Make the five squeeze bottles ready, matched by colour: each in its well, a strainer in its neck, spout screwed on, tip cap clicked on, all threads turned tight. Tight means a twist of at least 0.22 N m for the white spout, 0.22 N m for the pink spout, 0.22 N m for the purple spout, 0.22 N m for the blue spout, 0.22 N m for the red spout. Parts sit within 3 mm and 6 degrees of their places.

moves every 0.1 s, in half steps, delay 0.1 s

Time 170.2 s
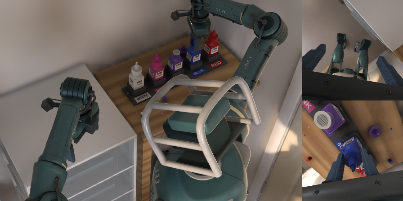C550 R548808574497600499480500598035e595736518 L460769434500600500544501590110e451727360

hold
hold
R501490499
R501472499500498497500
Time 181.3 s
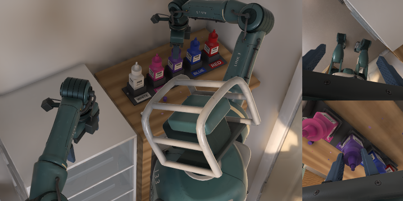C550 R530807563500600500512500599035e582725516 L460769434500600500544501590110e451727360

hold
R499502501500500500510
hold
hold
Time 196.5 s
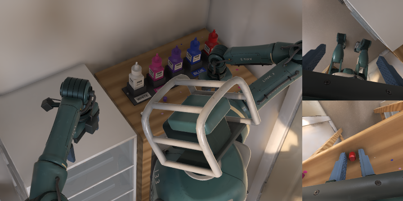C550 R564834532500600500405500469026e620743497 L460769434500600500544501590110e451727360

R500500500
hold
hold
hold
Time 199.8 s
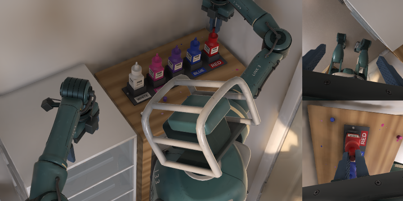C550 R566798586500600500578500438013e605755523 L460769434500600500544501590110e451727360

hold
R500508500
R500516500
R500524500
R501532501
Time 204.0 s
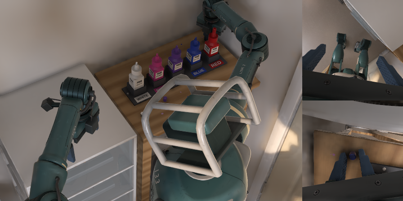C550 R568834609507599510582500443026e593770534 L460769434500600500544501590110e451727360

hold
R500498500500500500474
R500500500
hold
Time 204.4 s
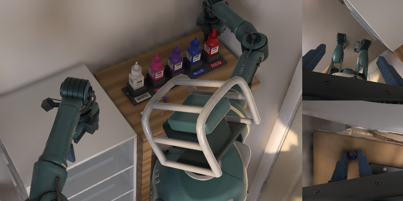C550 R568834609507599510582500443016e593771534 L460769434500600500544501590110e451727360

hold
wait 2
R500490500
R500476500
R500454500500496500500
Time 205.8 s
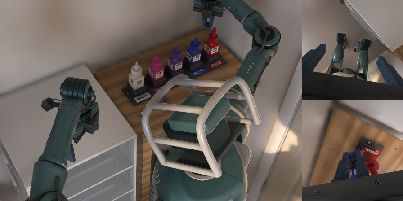C550 R560800596504599512595500468013e598757528 L460769434500600499544501590110e451727360

R451454419497470500500
R454476427497472500500
R460492435499476501500
R471500455499484501500
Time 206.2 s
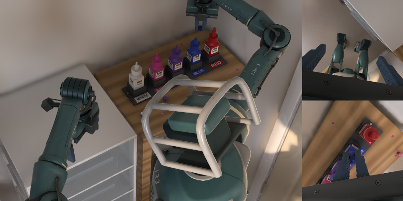C550 R551792580502599512599499489013e603751522 L460769434500600499544501590110e451727360

R483502472499490501500
R491502486
hold
hold
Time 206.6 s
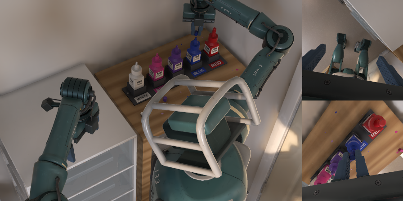C550 R548792574500599512600500495013e605751521 L460769434500600499544501590110e451727360

hold
R501506501
R503514503
R503520503
R501520501
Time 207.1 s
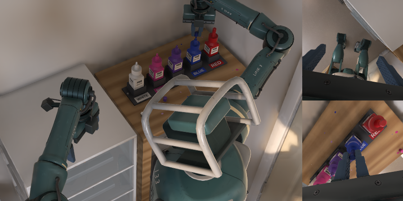C550 R548794574500599512600500495013e605751521 L460769434500600500544501590110e451727360

R500518500
R500514500
R500514500
hold
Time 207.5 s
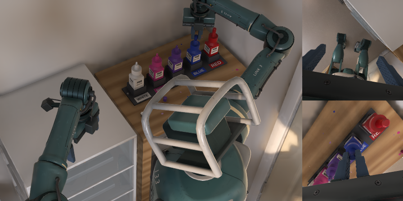C550 R548798574501599512600500495013e606752521 L460769434500600500544501590110e451727360

hold
hold
R500508500
R500516500
R501522501
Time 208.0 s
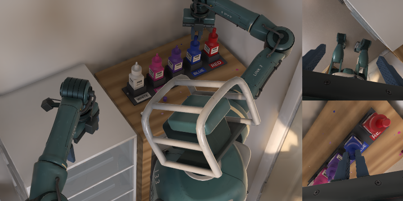C550 R548798574500599513600500495013e606752520 L460769434500600500544500590110e451727360

R501530501
R501532501
R500532500
hold
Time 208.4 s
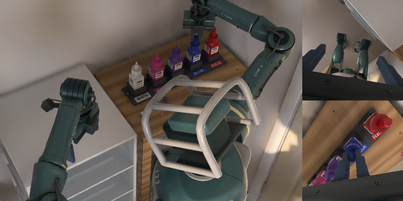C550 R548800574500599513600501495013e606752520 L460769434500600500544500590110e451727360

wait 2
R500510500
R500502500496498499513
hold
R499498501500500500500
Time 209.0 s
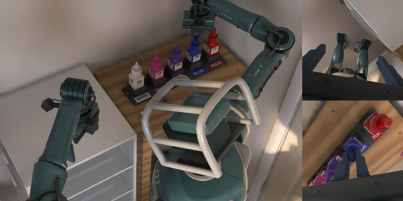C550 R548800574500599512600500496018e606752520 L460769434500600500544501590110e451727360

R500498500
R500496500499500501500
R500476500487500502500
R499458501477500500500e473504524
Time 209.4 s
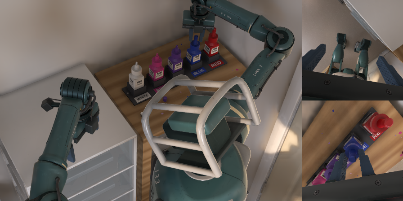C550 R548800574500599511600500496026e606752520 L460769434500600500544501590110e451727360

R499468501480500500500e476492516
R500486500e489488503
Re499490496
hold
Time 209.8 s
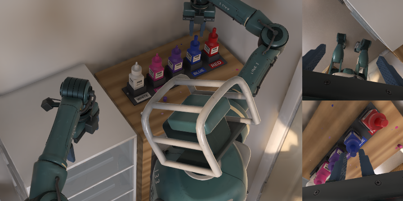C550 R548794574500600499600500496026e602751524 L460769434500600499544501590110e451727360

hold
R500502500500500500474
hold
hold
hold
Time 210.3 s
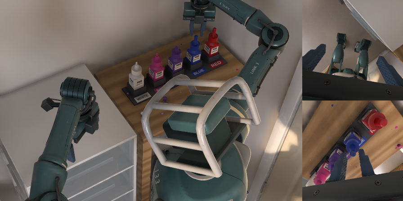C550 R548793574500600500600500496026e602751523 L460769434500600500544501590110e451727360

hold
hold
hold
hold
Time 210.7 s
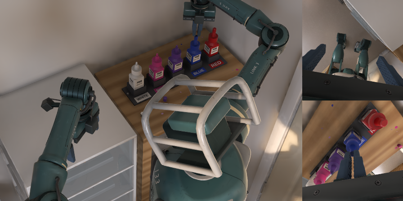C550 R548793574500600500600500496002e602751523 L460769434500600500544501590110e451727360

hold
R500506500
R500514500
R500520500
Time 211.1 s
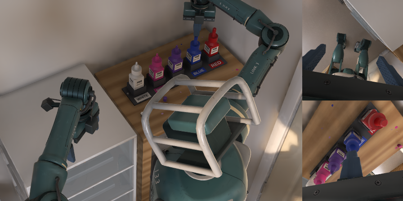C550 R548794574500600500600500496000e602751523 L460769434500600500544501590110e451727360

R500524500
R500532500
R500540500
hold
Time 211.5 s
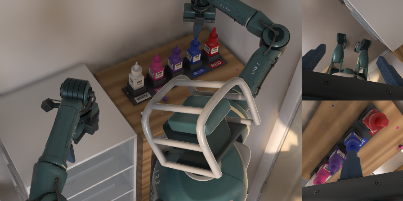C550 R548795574499600501600501495000e602751523 L460769433500600500544500590110e451727360

hold
hold
R500516500
R500496500494500497526
R500480500
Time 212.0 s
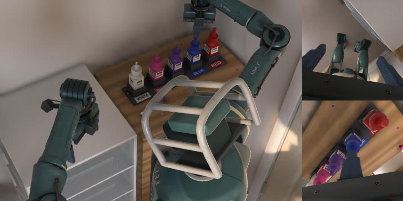C550 R548795574499600501600501495000e602751523 L460769433500600500544500590110e451727360

R503470497500498500500
R518480490501488499500
R538500481500482500500
R560528467500486500500
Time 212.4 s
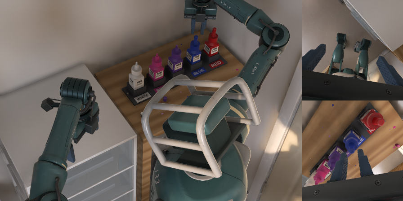C550 R550791573500600500600500499026e602750522 L460769434500600500544500590110e451727360

R580550455500494500500
R591570449
R593580448
R593586448
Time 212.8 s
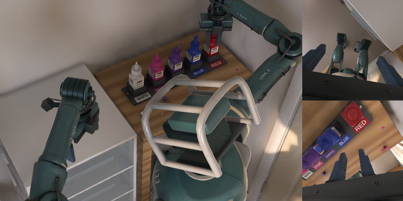C550 R565800565500600500600500505026e615750509 L460769434500600500544500590110e451727360

R593584448
R591582449
R583576452
R560556464
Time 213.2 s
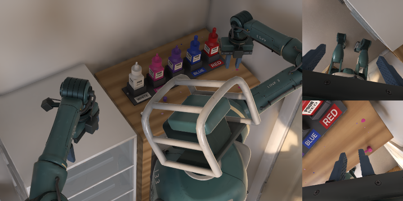C550 R584818555499600500600500505026e626751493 L460769434500600500544500590110e451727360

R538534478
R518516490
hold
hold
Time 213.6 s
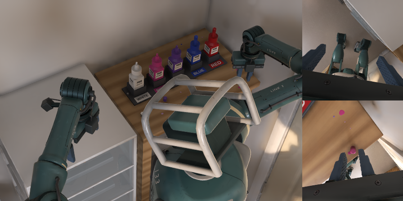C550 R594827550500600500600500505026e629753486 L460769434500600500544501590110e451727360

hold
R500516503
R500532503
R500534503
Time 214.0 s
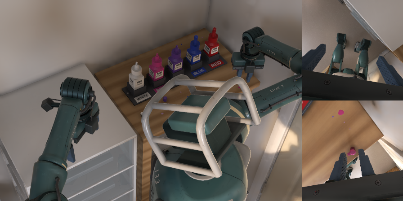C550 R594829550500600500600500505026e629753486 L460769434500600500544501590110e451727360

R500526500
R500514500
R500506500500498500500
hold
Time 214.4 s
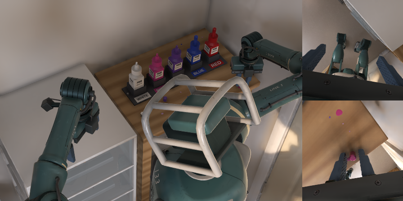C550 R594834550500600500600500505026e629754488 L460769434500600500544501590110e451727360

R500500500500500500474
hold
hold
hold
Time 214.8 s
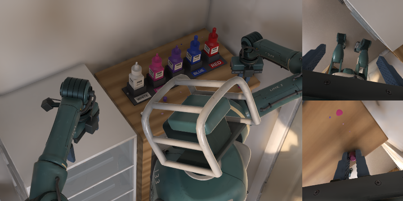C550 R594834550500600500600500506013e629754488 L460769434500600500544501590110e451727360

hold
hold
R500490500
R497476500
R489454500
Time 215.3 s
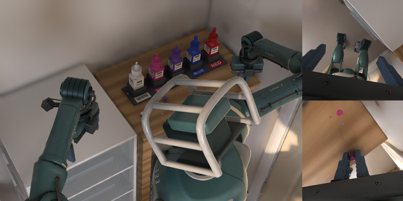C550 R594833550500600500600500506013e629754488 L460769434500600499544501590110e451727360

R477436500
R455424501
R434420502e492498523
R417418505e491512541
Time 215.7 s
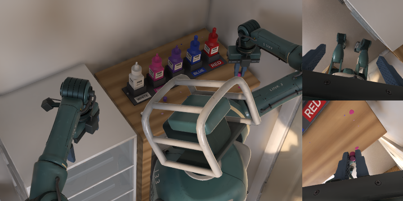C550 R587819550500600500600500506013e627750487 L460769434500600500544501590110e451727360

R408418505e479502553
R404420504
R401422504
R402436505e454474561
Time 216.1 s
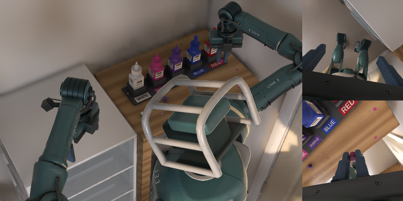C550 R568801550501600500600499506013e623750497 L460769434500600499544501590110e451727360

R402454505e448478561
R402476505e448490564
R402492505500498503500e446504567
R402500505e441508566
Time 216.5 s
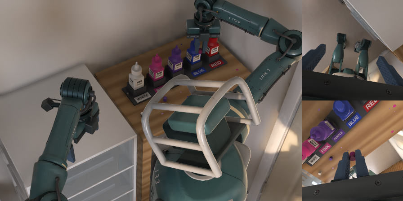C550 R548792551501600500600499506013e612746510 L460769434500600500544501590110e451727360

R404502504e436510563
R404502504e433506557
R405502505e427492546
R412502504
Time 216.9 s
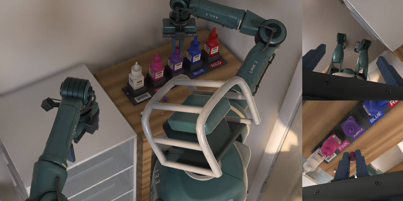C550 R527792551500600500600500506013e598747523 L460769434500600499544501590110e451727360

R425500502501498501500
R445498502
R465500502
hold
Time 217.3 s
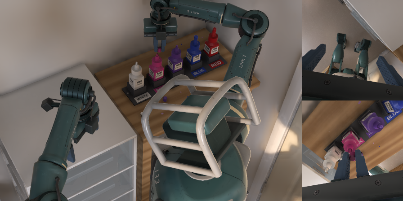C550 R513792552500600500600500507013e585742528 L460769434500600499544501590110e451727360

R496500501
hold
hold
R503506500
R504512501
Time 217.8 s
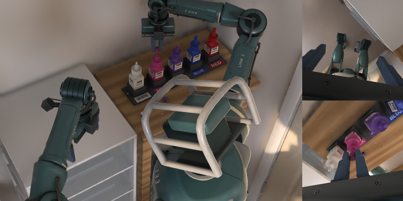C550 R512792552500600500600500507013e583741528 L460769434500600500544501590110e451727360

R503518500
R501522499
R500520500
R501514501
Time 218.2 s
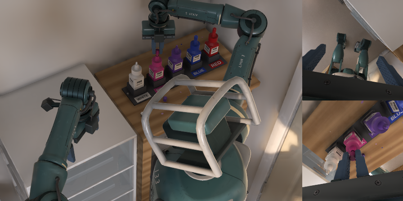C550 R513796552500600500600500507013e584742528 L460769434500600500544501590110e451727360

R500508500
hold
hold
hold
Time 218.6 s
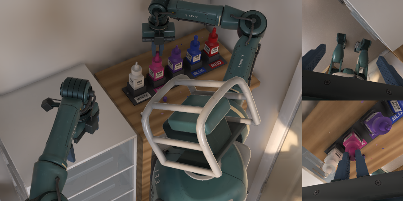C550 R513798552500600500600500507013e584743529 L460769434500600500544501590110e451727360

R500508500
R500516500
R501524501
R501530501
R501534501
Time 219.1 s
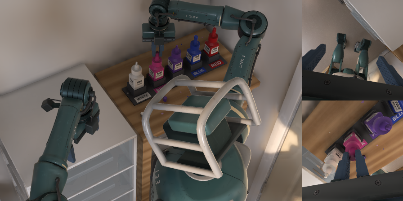C550 R513798552499600501600501507013e584744529 L460769433500600500544500590110e451727360

R501532501
hold
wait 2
R501512501
R501502501497500497513
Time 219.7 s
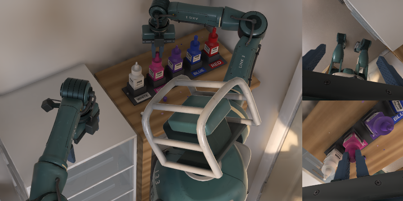C550 R513799552499600501600501507013e584744529 L460769433500600500544500590110e451727360

R501500501
hold
hold
R500496500
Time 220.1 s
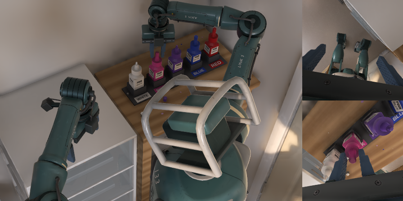C550 R513800552500600500600500507026e584744529 L460769434500600499544501590110e451727360

R500482500
R499466499
R494460489
R491472477500498500500
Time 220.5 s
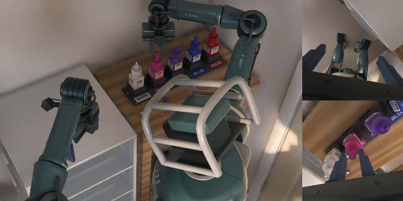C550 R513796552500600500600500507026e584743529 L460769434500600500544501590110e451727360

R484502451500496500500
R475530428500496500500
R469560411500496500500
R468578407499496501500
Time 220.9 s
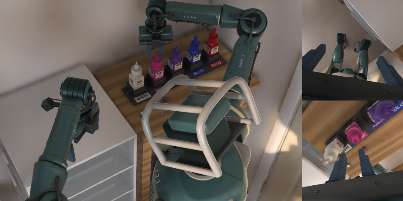C550 R510795542500600500600500509026e583740527 L460769434500600499544501590110e451727360

R466590403499496501500
R468592404499496501500
R471588413499494501500
R475582425
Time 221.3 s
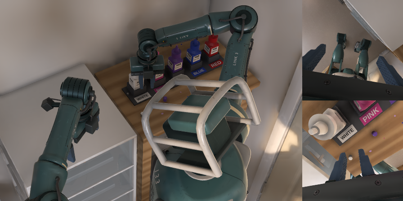C550 R503813522500600500599500512026e575738529 L460769434500600499544501590110e451727360

R482562449499498501500
R491540475499498501500
R497520492
hold
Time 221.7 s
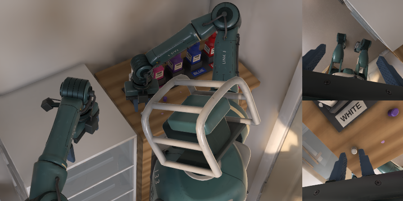C550 R500826511500600500599500514026e563736529 L460769434500600499544501590110e451727360

hold
hold
R503508503
R506516503
R506520500
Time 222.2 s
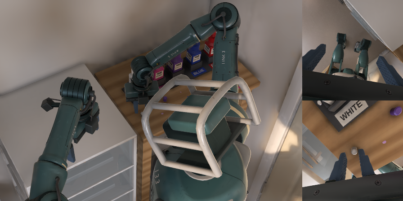C550 R500827511500600500599500515026e562736529 L460769434500600500544501590110e451727360

R503518500
R500518500
R500518500
R500512500
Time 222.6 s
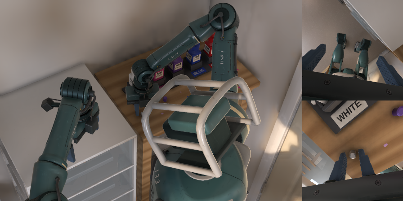C550 R501832511500600500599500514026e561738530 L460769434500600500544501590110e451727360

hold
hold
R500500500500500500474
hold
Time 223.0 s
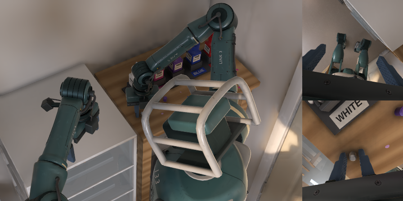C550 R501833511500600500599500515026e560738531 L460769434500600500544501590110e451727360

hold
R500502500
hold
hold
R500490500
